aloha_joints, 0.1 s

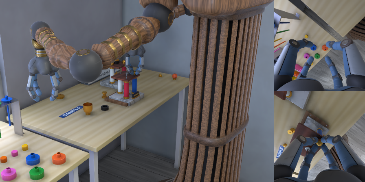R joints 49 82 -107 123 74 -81 -99, 537 -164 175, 0 0 -100, -100 8 0, 20, tips 0 -19 178, 20 1 179, 1 21 179, -20 1 178. L joints 100 78 -91 123 79 -96 112, 446 560 268, 0 0 -100, 0 -100 0, 69, tips 0 45 179, 44 0 179, 0 -44 179, -44 0 179. Torso joints 384. Base. Camera -778 1442 874, 58 -72 -37, -77 -63 2
[1.742, 1.354, -1.580, 2.145, 1.378, -1.679, 1.960, 0.35, 0.000, 0.045, 0.179, 0.044, 0.000, 0.179, 0.000, -0.044, 0.179, -0.044, 0.000, 0.179, 0.861, 1.426, -1.860, 2.148, 1.284, -1.414, -1.726, 0.10, 0.000, -0.019, 0.178, 0.020, 0.001, 0.179, 0.001, 0.021, 0.179, -0.020, 0.001, 0.178, 0.384, 0.000, 0.000, 0.000]

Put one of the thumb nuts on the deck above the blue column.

[1.743, 1.353, -1.580, 2.145, 1.378, -1.679, 1.959, 0.36, 0.000, 0.045, 0.179, 0.045, 0.000, 0.179, 0.000, -0.045, 0.179, -0.044, 0.000, 0.179, 0.856, 1.445, -1.860, 2.151, 1.300, -1.406, -1.781, 0.11, 0.000, -0.021, 0.178, 0.021, 0.001, 0.179, 0.001, 0.022, 0.179, -0.022, 0.001, 0.178, 0.384, 0.000, 0.000, 0.000]
